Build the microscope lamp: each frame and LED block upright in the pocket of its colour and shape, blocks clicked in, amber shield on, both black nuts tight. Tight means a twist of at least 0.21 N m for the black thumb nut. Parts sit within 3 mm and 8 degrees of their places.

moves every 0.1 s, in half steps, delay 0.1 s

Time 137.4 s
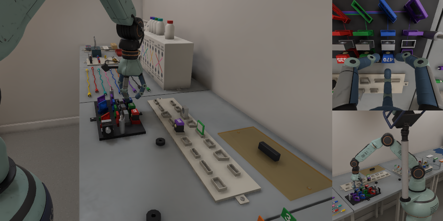C526 R466582450495600499520502598041t500472646i525515646m475514646e447466384

R559460457499500497500
R572484446
R577496441
R579500440
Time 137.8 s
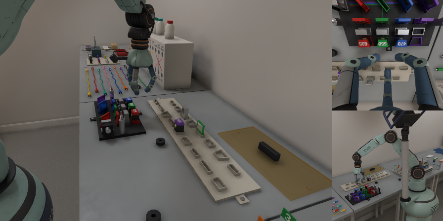C526 R478572441496600499520501598040t500472646i524514647m476514646e450461376

R579502440501500498500i501500500
R579500440
R577500441499500497500
R578500442
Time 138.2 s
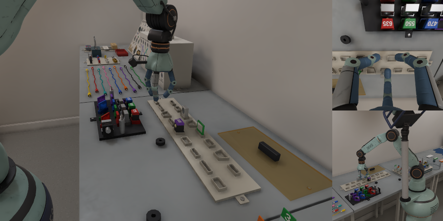C526 R496572429497600500519501598040t500472646i524514647m476514646e456461370

R579502440499500497500
R579502440
R579502440499500497500
R574508442499500497500
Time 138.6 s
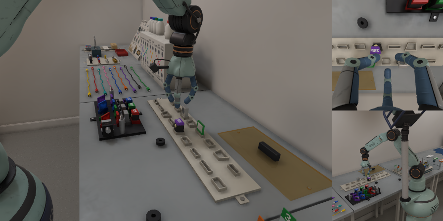C526 R513572416498600500519500598040t500472646i525514647m476514646e463462365

R561522453
R546536465499500497500
R526530482
R508518493
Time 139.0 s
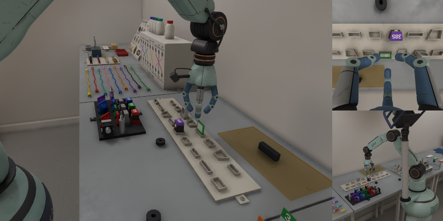C526 R526575407499600500519500598040t500472646i525514647m476514646e470466362

hold
hold
hold
hold
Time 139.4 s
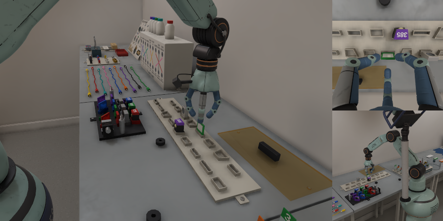C526 R529579405500600500519500598040t500472646i525514647m476514646e471467362

hold
R499520502t500504500i496498500m504497500
R499538502500502500500
R500536500i496498500m504497500
R500524500t500504501i496498500m504498500
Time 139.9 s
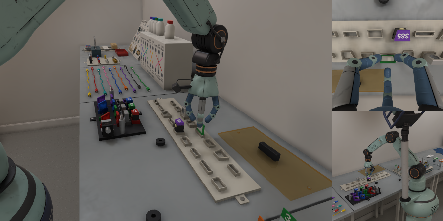C526 R528584405499600500520501598033t500476646i522512647m479512647e473469363

R500512500i496498500m504498500
Rt500504500i496498500m504498500
R500500500t500506500i496497500m504498500
Rt500506500i496497500m504498500
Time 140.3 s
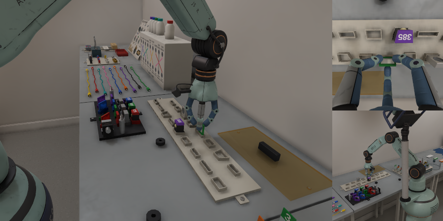C526 R528586405500600500520500598024t500480647i517510647m483510647e474470364

Rt500505500i496497500m504497500
Rt500505500i495498500m504497500
Rt500505500i495498500m504497500
Rt500505500i495498500m505498500
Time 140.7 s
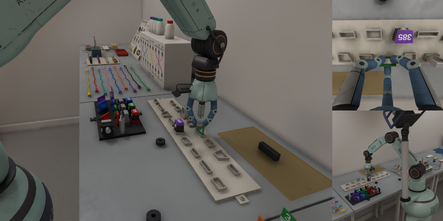C526 R528586405500600500520500598012t500486647i513507647m487507647e474470364

Rt500505500i495497500m505498500
Rt500501500i495497500m501500500
Ri494497499m500500499
Rt500503499i497499498m504497498
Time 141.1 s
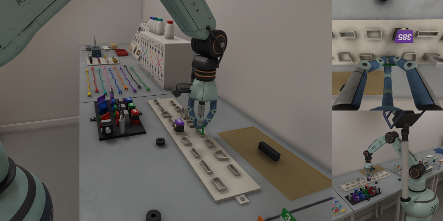C526 R528586405500600500520500598007t500490647i510505648m489507648e474470364

Rt500507497i494497496m509495496
Rt500508497i493496495m511494495
hold
Ri493497496
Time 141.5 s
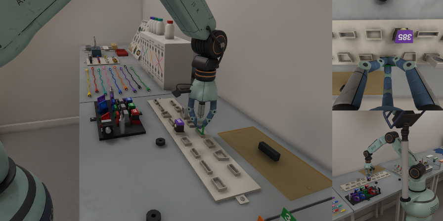C526 R528586405500600500520500598003t500492647i507503646m489507647e474470364

R500496500
R500476500t500505497
R500450500
R492426502501506498500
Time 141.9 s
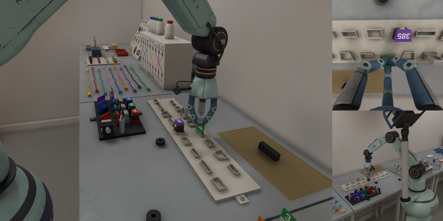C526 R528583405500600500520500598003t500492647i507503646m490507647e473469364

R478414507501512498500
R446432516501518498500
R416462525500522500500i493499497m509493495
R403484530500524500500
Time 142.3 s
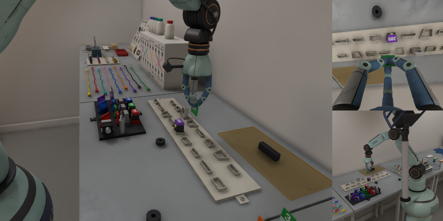C526 R520567407501600501530499595003t500492646i507503646m490507647e464460360

R399496532501526498500
R399500532499526497500
R397500531500524500500
R397500531500524500500
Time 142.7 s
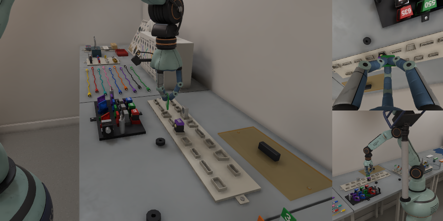C526 R498566414503600500548498588003t500492646i507503646m489506647e453453359

R399500532500526500500
R399500532500526500500
R400500530500526500500
R400500530501524498500
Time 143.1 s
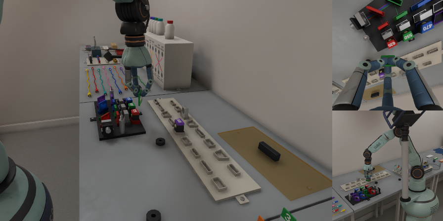C526 R475566420504600499564498577003t500492646i507503646m489506647e444450360

R397500531501524498500
R399504532500526500500
R404512531498526499500
R426536524498522499500i493500497m509492494
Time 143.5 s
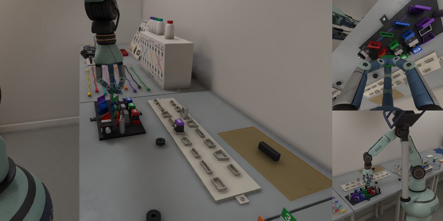C526 R453567426506600498577497564003t500492646i507503646m489506647e436448362

R454556514500516500500
R478546507502510501500
R494524503
R500510500
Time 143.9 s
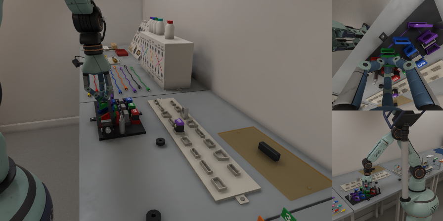C526 R444576429507600497583496555003t500492646i507503646m489506647e433452370

hold
hold
hold
hold
R499512497501500503500
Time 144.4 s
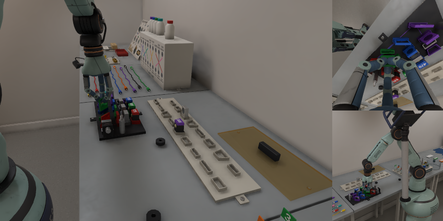C526 R444577429506600497583496555003t500492646i507503646m489506647e434452370

R499526497
R501528498
R500522500
R500520500
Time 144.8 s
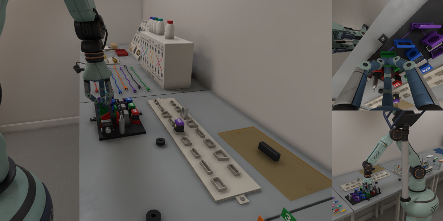C526 R444581429505600497583497555003t500492646i507503646m489506647e435454373

R500518500
R500516500
R500514500
hold
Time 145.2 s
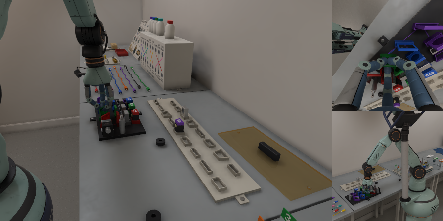C526 R444585429505600497583497555003t500492646i507503646m489506647e435455375

R500502500
hold
hold
Rt500503499i497500499m505496497
R500498500t500500501i499500500m501500500
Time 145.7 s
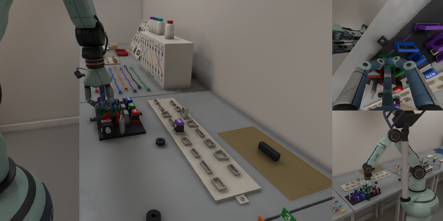C526 R444586429505600498583497555003t500492646i507503646m489506647e435456376

Rt500498500i502501500m498501500
R500498500t500496500i504502500m497502500
Rt500489499i510506500m492504499
R500494500t500479499i518511500m483509498
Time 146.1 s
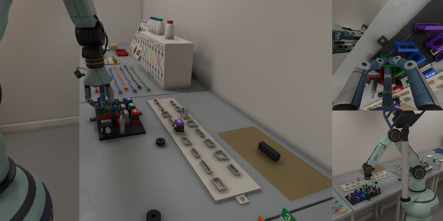C526 R444586429505600498583497555009t500489647i509505646m487508648e435456376

R500476500t500483500m488507499
R504458500499498502500i510507500
R526444502501490503500m498501500
R552442505502482501500
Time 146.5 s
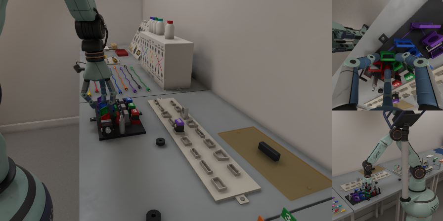C526 R444581429505600497583497556042t500471647i525514646m474515646e435454373

R575460504500478500500
R592484506499476502500
R600498508501474503500
R601500506502474501500
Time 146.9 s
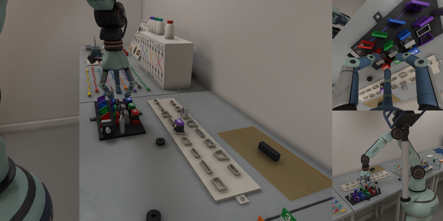C526 R462572430503600499572498570044t500470647i526515646m474515646e439452368

R599500505500476500500
R596500506500476500500
R598500507500476500500
R599502505500476500500
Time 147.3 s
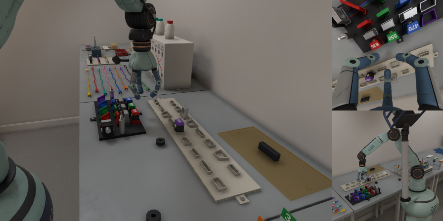C526 R484572432502600500557499582044t500470647i526515646m474515646e449457370

R599502505500476500500
R598502507500476500500
R598502507500476500500
R595508505499476502500
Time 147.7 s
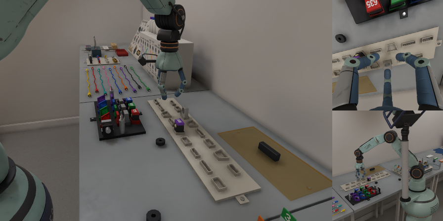C526 R505572434501600500541500591044t500470647i526515646m474515646e459465374

R580522504499478502500
R562536503500482500500
R532530504501488498500
R508518502
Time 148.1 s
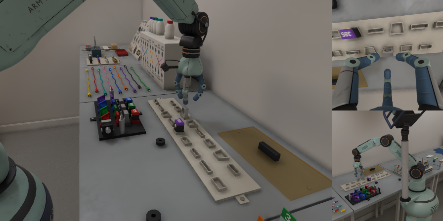C526 R521577435499600499527501596044t500470647i526515646m474515646e469476377

R500506500
hold
hold
hold
hold
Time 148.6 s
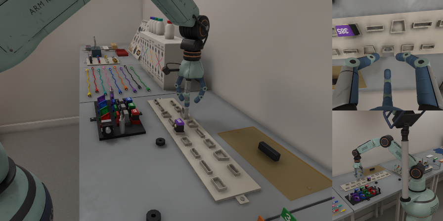C526 R522579436500600500526500597044t500470647i526515646m474515646e470477378

R499518502t500506500i496497500m504498500
R499534502
R500534500t500506500m504498500
R498522499t500506500i496498500m504498500
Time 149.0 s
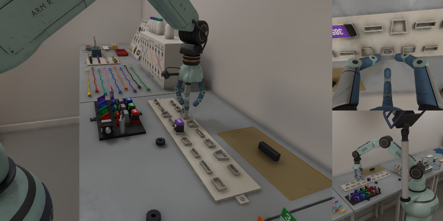C526 R521583436500600500526500597036t500475647i523513646m477513646e470479379

R498512499t500501500i500500501m504498500
Rm504498500
R500502500i500499499m504498500
Ri500499499m504498500
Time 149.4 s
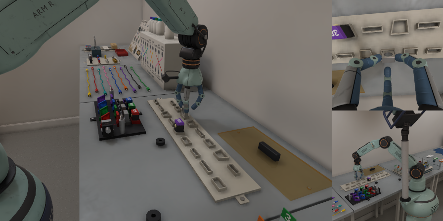C526 R521586436500600500526500597033t500476647i523514647m481511646e471480379

Rm504498500
Rm504498500
Rm504497500
Rm504497500
